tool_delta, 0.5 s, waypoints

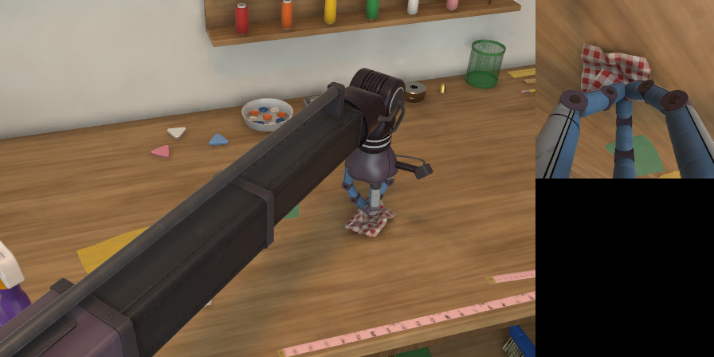R 183 726 878, 7 99 11, -83 12 -55, 1, tips 0 -7 146, 7 4 146, -8 4 146. Camera 1580, 0 60 80, 100 0 0

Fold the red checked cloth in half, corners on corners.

R500500502487507499540t500530478i466480467m535480467
